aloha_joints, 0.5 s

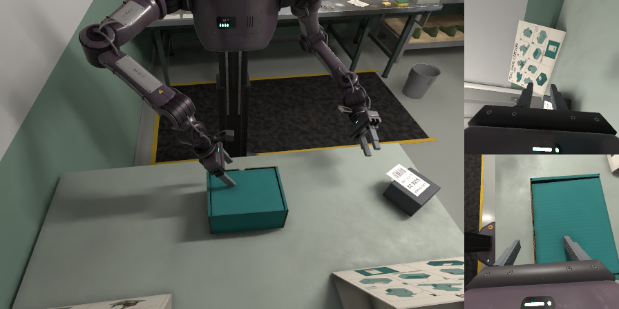R joints 80 36 -103 88 -46 11 50, 511 -43 123, 2 51 -86, 100 3 4, 89. L joints -33 20 25 109 -16 1 -50, 479 427 163, 97 1 -22, -21 -22 -95, 34. Torso joints 876. Base. Camera 1066 -61 839, -66 3 -75, 5 100 -1
[-0.584, 0.354, 0.440, 1.900, -0.280, 0.017, -0.874, 0.31, 1.398, 0.628, -1.803, 1.535, -0.802, 0.187, 0.870, 0.81, 0.876, 0.000, 0.000, 0.000]

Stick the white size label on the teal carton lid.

[-0.689, 0.285, 0.562, 1.912, -0.253, 0.042, -0.961, 0.31, 1.397, 0.620, -1.805, 1.524, -0.809, 0.196, 0.873, 0.81, 0.875, 0.000, 0.000, 0.000]
